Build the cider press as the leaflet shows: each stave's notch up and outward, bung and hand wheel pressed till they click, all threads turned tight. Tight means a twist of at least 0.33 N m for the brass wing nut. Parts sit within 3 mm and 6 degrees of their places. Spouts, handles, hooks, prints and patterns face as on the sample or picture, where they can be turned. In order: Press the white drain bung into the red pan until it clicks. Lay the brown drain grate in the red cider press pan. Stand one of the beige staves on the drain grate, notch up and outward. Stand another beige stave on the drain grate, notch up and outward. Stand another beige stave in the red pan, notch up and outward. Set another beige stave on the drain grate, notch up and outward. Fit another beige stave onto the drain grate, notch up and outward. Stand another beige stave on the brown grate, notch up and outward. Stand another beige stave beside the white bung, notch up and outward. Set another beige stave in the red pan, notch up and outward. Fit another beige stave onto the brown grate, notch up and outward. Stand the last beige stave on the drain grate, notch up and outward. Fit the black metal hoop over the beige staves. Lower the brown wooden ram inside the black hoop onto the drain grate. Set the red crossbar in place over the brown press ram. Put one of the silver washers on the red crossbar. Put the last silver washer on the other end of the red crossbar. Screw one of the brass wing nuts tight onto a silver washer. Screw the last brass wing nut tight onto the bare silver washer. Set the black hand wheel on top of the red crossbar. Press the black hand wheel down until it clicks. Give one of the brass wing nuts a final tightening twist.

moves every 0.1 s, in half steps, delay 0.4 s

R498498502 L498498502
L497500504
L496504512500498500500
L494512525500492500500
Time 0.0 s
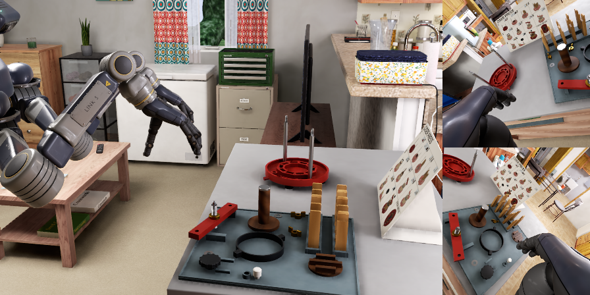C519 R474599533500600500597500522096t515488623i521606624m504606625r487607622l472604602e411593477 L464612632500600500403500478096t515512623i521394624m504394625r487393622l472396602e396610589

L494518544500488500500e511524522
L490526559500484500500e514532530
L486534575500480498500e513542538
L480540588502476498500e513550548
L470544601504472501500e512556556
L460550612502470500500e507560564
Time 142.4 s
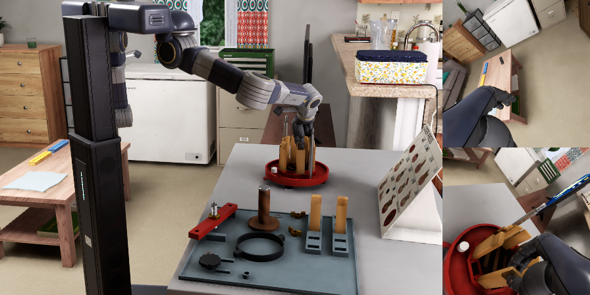C519 R575643676514599504489497599003t515537624i524555625m506555625r489543556l478542551e527575590 L392618784506600493521492403096t515512623i521394624m504394625r487393622l472396602e403627719

Rt500497500i500503500m500503500
Rt500496500i500504500m500504500
Rt500495500i500506500m500507500r500498504l501498502
Rr500499504l500499503
Rr500498507l501498506
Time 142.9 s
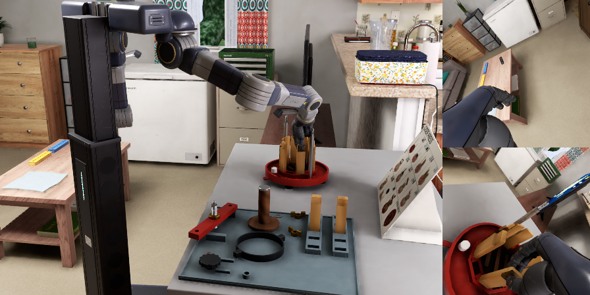C519 R575644676514599504489497599006t515535624i524557626m507556626r489543556l478542551e527576590 L392618784506600493521492403096t515512623i521394624m504394625r487393622l472396602e403627719

R497496500l500499504
R497480500r500500504
R497458498r500500502l500500502
R499432487r500500502e500462483
R501420471500502500500l501500502e493454473
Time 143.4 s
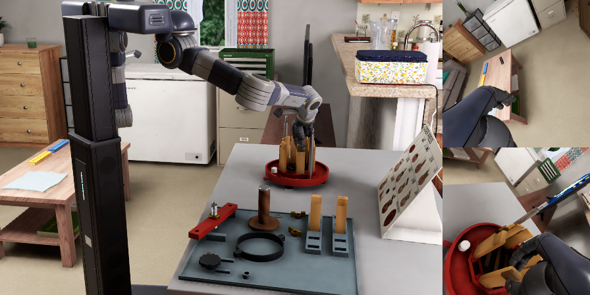C519 R575644676514599504489497599018t515530624i524563625m507564626r490541560l478540554e527576590 L392618784506600493521492403096t515512623i521394624m504394625r487393622l472396602e403627719

R506440440501506498500r500500502e474464457
R509470413501508496500
R509490398499510494500
R511500395498510496500
R511504395500510497500e451504462
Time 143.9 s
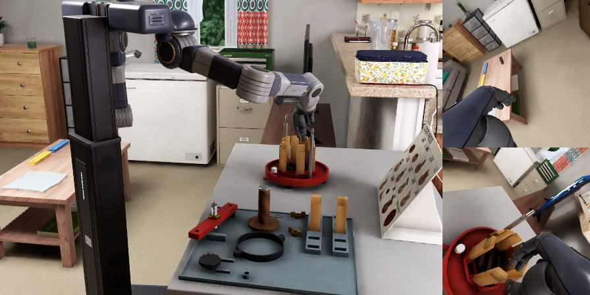C519 R576631673514599504489497599019t515530624i524564625m507564626r490540565l478539558e526568586 L392618784506600493521492403096t515512623i521394624m504394625r487393622l472396602e403627719

R511506395500510497500e454500467
R511506395498510496500e454506472
R512504398499510494500e458508477
R512504398499510494500e462506480
R511504395498510496500e469506485
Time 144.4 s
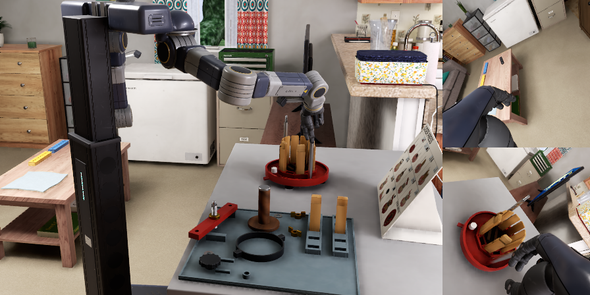C519 R579628646519598503498498600019t515530624i524564625m507564626r490540566l479539559e513568573 L392618784506600493521492403096t515512623i521394624m504394625r487393622l472396602e403627719

R511504395498510496500e474506489
R512504398498510496500e477504491
R510506397498510496500e485504494
R510508397496508495500e490504497
R512514398496510495500e497506500
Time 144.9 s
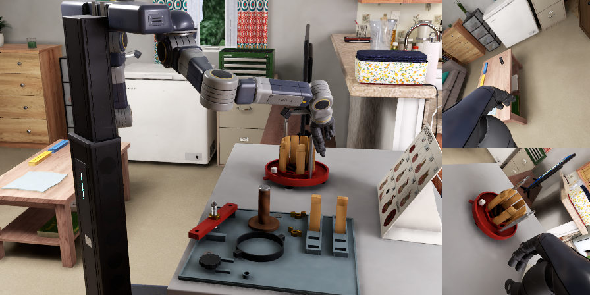C519 R583630618523597500508498600019t515530624i524564625m507564626r490540566l479539559e501569567 L392618784506600493521492403096t515512623i521394624m504394625r487393622l472396602e403627719

R511520402498510496500e504510505
R510532411498508496500e513514509
R508542424498508496500e518518513
R504542454e515518513
R500534480
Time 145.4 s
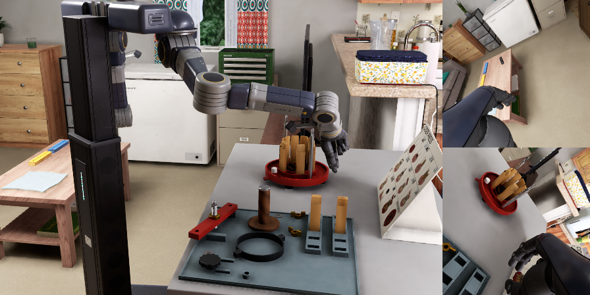C519 R587632589527596496517500599019t515530624i524564625m507564626r490540566l479539559e497571566 L392618784506600493521492403096t515512623i521394624m504394625r487393622l472396602e403627719

R499520494
hold
hold
hold
R497508500500504500500
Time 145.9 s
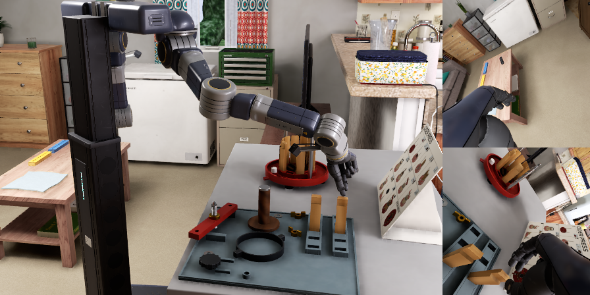C519 R589643572529596494522499598019t515530624i524564625m507564626r490540566l479539559e501575569 L393618784506600493521492403096t515512623i521394624m504394625r487393622l472396602e403627719

R497518500
R499522502500504500500
R499518502t500504500i500495500m500495500
R496514502t500505500m500494500
R497508500t500505500i500494500m500494500
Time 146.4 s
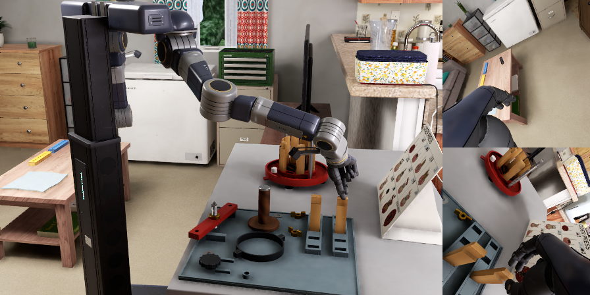C519 R589644572528596493523500597019t515530624i524564625m507564626r490540566l479539559e502576569 L392618784506600493521492403096t515512623i521394624m504394625r487393622l472396602e403627719

Rt500505500i500494500m500494500
Rt500504500i500494500m500494500
Rt500505500i500494500m500494500
Rt500504499i499498499m499498499
R497496500t501511496i498496498m499496497r500500498l500500499
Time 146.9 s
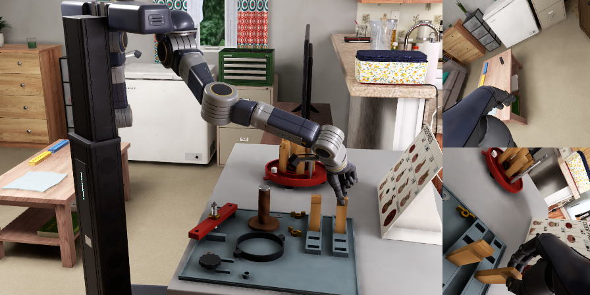C519 R589650572528596493525500597008t515535624i524558626m507558626r490540566l479539559e502579571 L392618784506600493521492403096t515512623i521394624m504394625r487393622l472396602e403627719

R497482500t502518493i498494496m499493495r500500497l501500497
R497466500t502518493i498492496m500492495
R497460500i498490497m500491496r500500497
R497464500i498490497m499491496r500500497l501500498
R497478500l500500498
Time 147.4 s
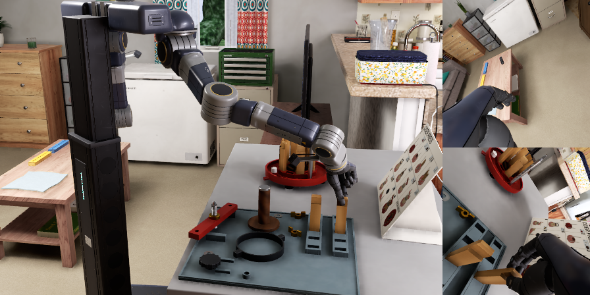C519 R589649572528596493525500597004t515536625i523555626m506555626r490540565l478539559e502579571 L392618784506600493521492403096t515512623i521394624m504394625r487393622l472396602e403627719

R497492500r500500497l500500498
Rt502517494l500500498e500492497
Rr500501497l500501498
hold
hold
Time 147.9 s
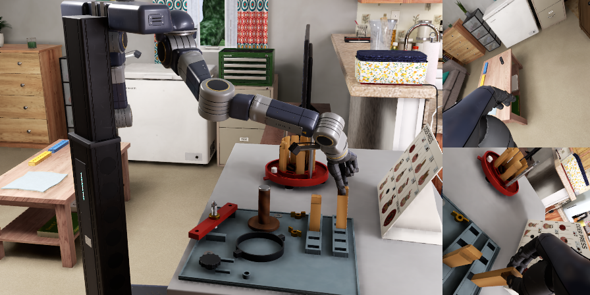C519 R589641572528596493525500597003t515537624i524555626m506555626r490540561l479539555e500576569 L392618784506600493521492403096t515512623i521394624m504394625r487393622l472396602e403627719

Rr500501498l500501498e499514504
Re497526510
Re498532513
Re498532513
Rr500502499l500501500e500530514
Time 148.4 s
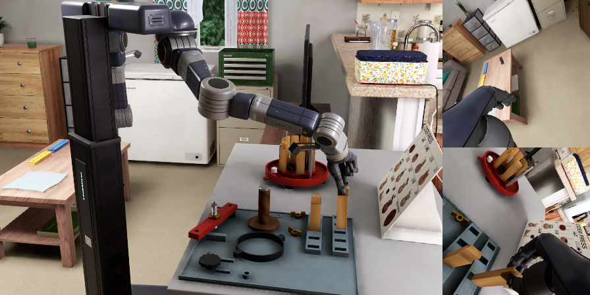C519 R589641572528596493525500597003t515537624i524555626m506555626r490541558l478540553e500575568 L392618784506600493521492403096t515512623i521394624m504394625r487393622l472396602e403627719

Re501528516
hold
hold
hold
R497478505
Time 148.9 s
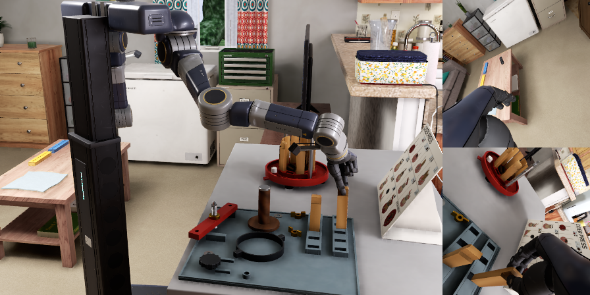C519 R589641572528596493525500597003t515537624i524555626m506555626r490543556l478542551e500583571 L393618784506600493521492403096t515512623i521394624m504394625r487393622l472396602e403627719

R495458514
R488448541500504500500
R481450568500506500500
R476462589500508500500e464530502
R476474599502508501500e474554523
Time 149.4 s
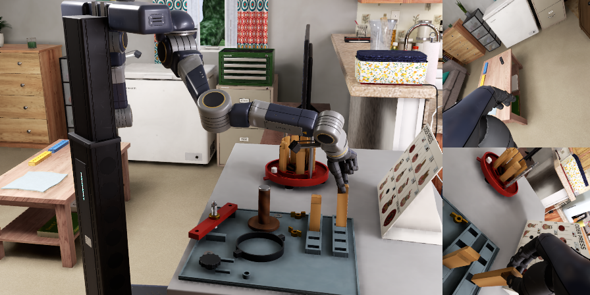C519 R589639573528596493525500597003t515537624i524555626m506555626r490543556l478542551e500584572 L393618784506600493521492403096t515512623i521394624m504394625r487393622l472396602e403627719

R478484602503508500500e482566536
R478490602503508500500e486560539
R477492601503508500500e491560547
R475494603503508500500e497566562
R475496603503508500500e502568573
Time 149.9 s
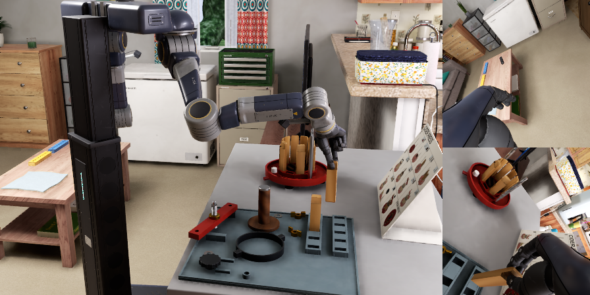C519 R584629594527596491531500595003t515537624i524555626m506555626r490543556l478542551e492591572 L392618784506600493521492403096t515512623i521394624m504394625r487393622l472396602e403627719

R475496603502508501500t501517494e504562580
R475496603502508501500e505554585
R477496601500508500500e503546581
R475496600500508500500e500532562
R475496600503508500500e500518542
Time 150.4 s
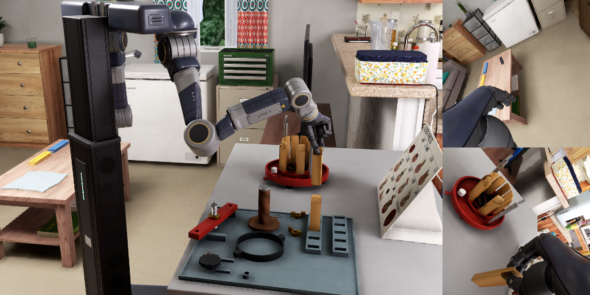C519 R579628622527596491538498592003t515537624i524555626m506555626r490543556l478542551e490608587 L392618784506600493521492403096t515512623i521394624m504394625r487393622l472396602e403627719

R475496600503508500500e504512532
R477498601501508498500e509508529
R477504601501508498500e512506528
R477512597503508500500
R479532584503506500500
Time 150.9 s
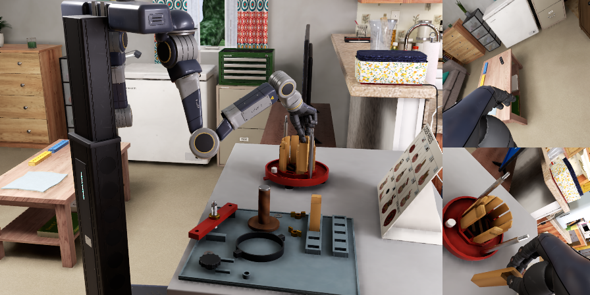C519 R573627647526596490545497589003t514537624i524555626m506555626r490543556l478542551e490619606 L392618784506600493521492403096t515512623i521394624m504394625r487393622l472396602e403627719

R483548564503506500500
R489550536
R495538514
R497520500
R500506497
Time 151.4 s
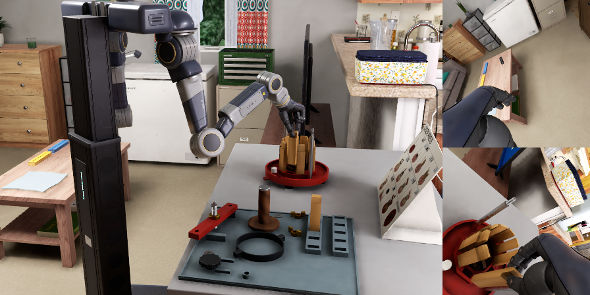C519 R567631674525596490551496586003t514537624i524555626m506555626r490543556l478542551e492621614 L392618784506600493521492403096t515512623i521394624m504394625r487393622l472396602e403627719

hold
hold
hold
hold
hold
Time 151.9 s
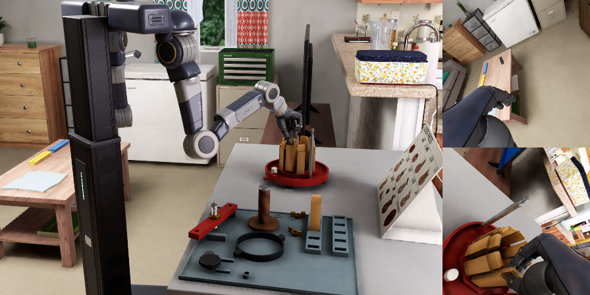C519 R566639679525596490553495585003t514537624i524555626m506555626r490543556l478542551e487623618 L392618784506600493521492403096t515512623i521394624m504394625r487393622l472396602e403627719

R498498496
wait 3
R498502499
R500506500498502499500
R500508500
R497510500
R497512498
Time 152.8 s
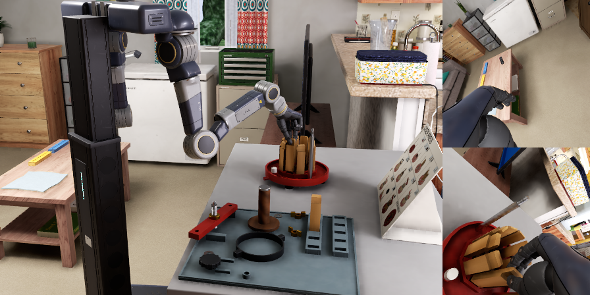C519 R566639678525596490553495585003t514537624i524555626m506555626r490543556l478542551e487623618 L392618784506600493521492403096t515512623i521394624m504394625r487393622l472396602e403627719

R498512499
R498506499
hold
hold
R498504499
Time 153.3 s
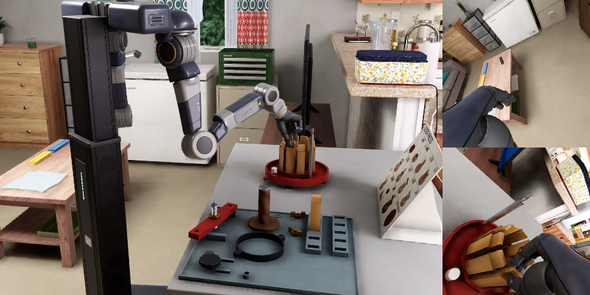C519 R566642679526596489553495584003t514537624i524555626m506555626r490543556l478542551e485624618 L392618784506600493521492403096t515512623i521394624m504394625r487393622l472396602e403627719

R498510499t501513496i499492497m500494497
R498508499t500504499i500497499m500498499
Rt500499500i500501500m500501500
R500500497t500498500i500503500m500502500
Rt500497500i500504500m500503500
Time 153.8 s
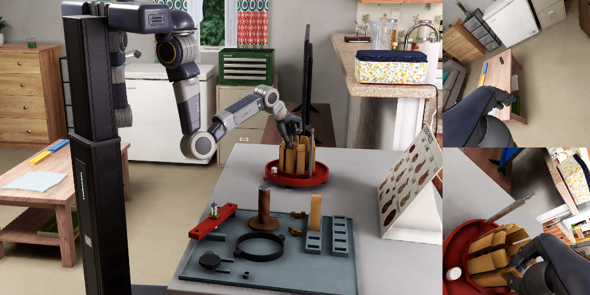C519 R566643679526596489553495585003t514537624i524555626m506555626r490543556l478542551e484624619 L392618784506600493521492403096t515512623i521394624m504394625r487393622l472396602e403627719

R498500499t500496500i499505500m500504500
Rt500494500i499508500m500507500r500498504l501498503
Rt501497500i500506500r500499503l501497504
Ri500503500r500498507l500499504
R498496499r500499504l500499502
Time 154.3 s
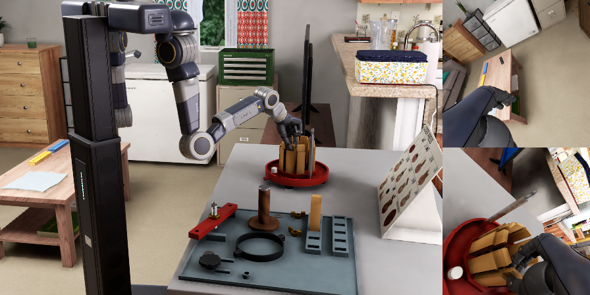C519 R566644679526596489553495585007t514535625i524556626m506557626r490543556l478542551e484624619 L392618784506600493521492403096t515512623i521394624m504394625r487393622l472396602e403627719

R500480497r500500504l500500502
R499462492r500500502
R501446471502498501500r500500502l500500502e527488475
R501442447502494504500r500500502
R503458421503492507500r500500502l500500502
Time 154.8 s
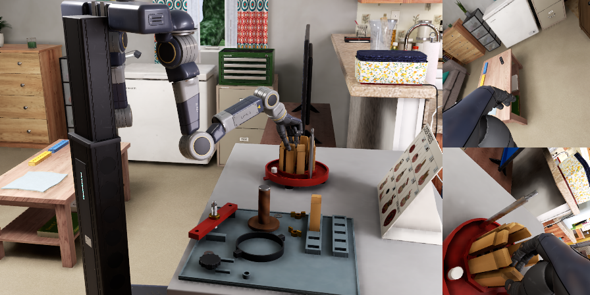C519 R566644679526596489553495585019t515530625i523564626m506564626r490541562l478540555e484624619 L392618784506600493521492403096t515512623i521394624m504394625r487393622l472396602e403627719

R504482405503490507500r500499501
R505496397503490507500r500499501
R505498397501490508500l501500501
R505498397501490508500l501499501
R506500396501490508500
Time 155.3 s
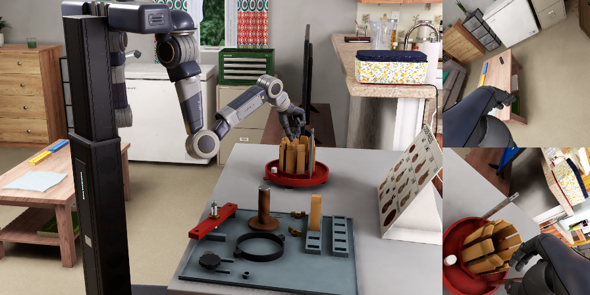C519 R567632668524597491550495586019t515530625i523564626m506564626r490541565l478540558e488622614 L392618784506600493521492403096t515512623i521394624m504394625r487393622l472396602e403627719

R505500397501490508500e514486471
R505498397501490508500e518482471
R503498399501488508500
R505498397501490508500
R506500399501490508500
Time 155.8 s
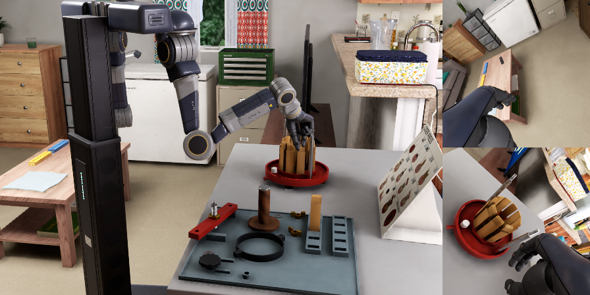C519 R568632643518598495543496590019t515530625i523564626m506564626r490540566l479539559e487620606 L392618784506600493521492403096t515512623i521394624m504394625r487393622l472396602e403627719

R506500399501490508500
R503498399500490507500
R503498399499490509500
R503504399499490509500
R504512402500490507500
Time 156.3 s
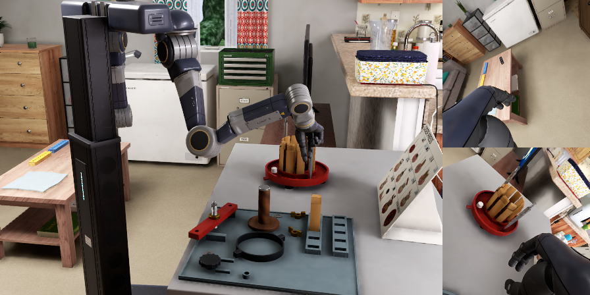C519 R570632613510599499532498595019t515530625i523564626m506564626r490540566l479539559e492613596 L392618784506600493521492403096t515512623i521394624m504394625r487393622l472396602e403627719

R502530415500492507500
R502544432499494504500
R501544461499496502500
R498534486
R497518498
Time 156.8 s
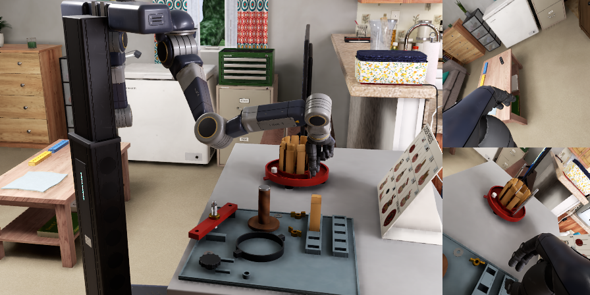C519 R571633588503600500524499597019t515530625i523564626m506564626r490540566l479539559e499601585 L392618784506600493521492403096t515512623i521394624m504394625r487393622l472396602e403627719

R497506500
hold
R497498500
R497498500
R497508500
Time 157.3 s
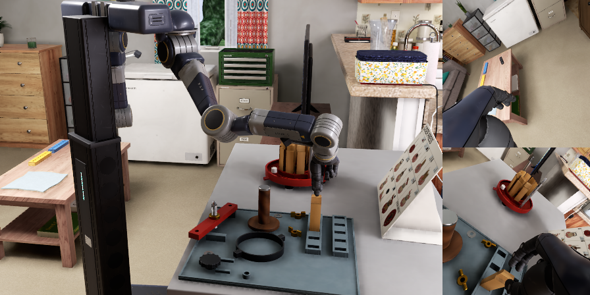C519 R572643576500600500520500598019t515530625i523564626m506564626r490540566l479539559e503596583 L393618784506600493521492403096t515512623i521394624m504394625r487393622l472396602e403627719

R498520503499502502500e497502498
R498522503
R497518500t500505500i500494500m500495500
R497514500t500506500m500494500
R497510500i500493500m500494500
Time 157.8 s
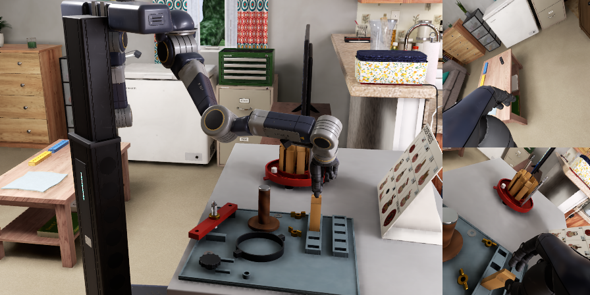C519 R572645576500600500520500598019t515530625i523564626m506564626r490540566l479539559e503597583 L392618784506600493521492403096t515512623i521394624m504394625r487393622l472396602e403627719

Rt500505499i500493499m500494499
Rt500505500i500493500m500494500
Rt500500499i500497500m500494500
Rt500505498i499497498m500498498
R497496500t501512496i499495497m500496497r500500498l500501498
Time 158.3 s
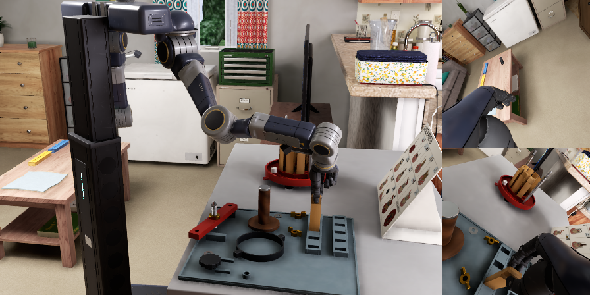C519 R572649576500600500521500598008t515535625i523558626m506559626r490540566l479539559e503597583 L392618784506600493521492403096t515512623i521394624m504394625r487393622l472396602e403627719

R497482500t502519493i498493496m499495496r500500497l501500497
R497466500l501500497
R497460500t502517494i498491497m499493496r500500497l501500497
R496466499m500492496r500500497
R496478499i498490496l500500498
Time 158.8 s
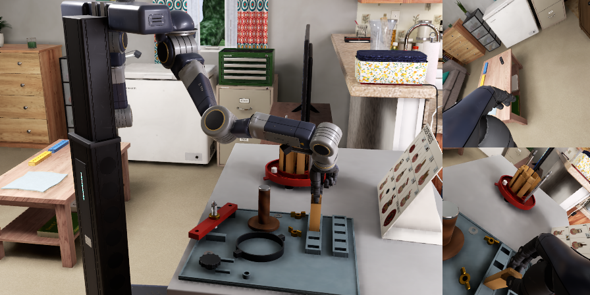C519 R572649576500600500521501598004t515535624i524554626m507555625r490540566l479539559e503597583 L392618784506600493521492403096t515512623i521394624m504394625r487393622l472396602e403627719

Rr500500497l500500498
hold
Rr500500497l500501498
hold
hold
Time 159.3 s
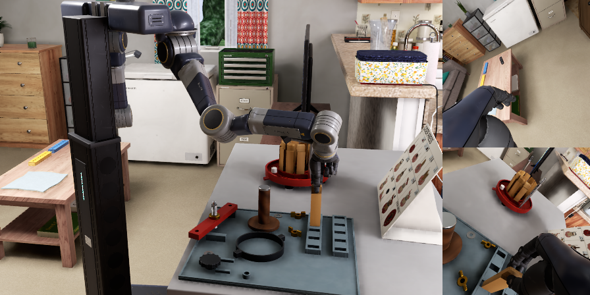C519 R572641576500600500521501598003t515537624i523554626m507555625r491540561l479539554e503596582 L392618784506600493521492403096t515512623i521394624m504394625r487393622l472396602e403627719

Rr499501499l500501499
R498498503
hold
Rr500501499l500501499
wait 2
R497476505r500502499
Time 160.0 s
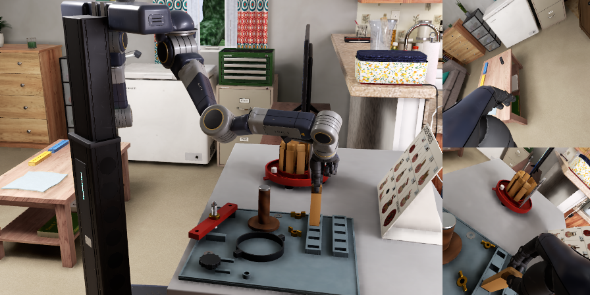C519 R572641576500600500521500598003t515537624i523554625m507555625r490541557l478541552e503596582 L392618784506600493521492403096t515512623i521394624m504394625r487393622l472396602e403627719

R498454513501498498500
R500436534501492498500
R502430558500484500500
R507432579500480500500
R509438590502478501500e525492513
R508444595502478501500e528490515
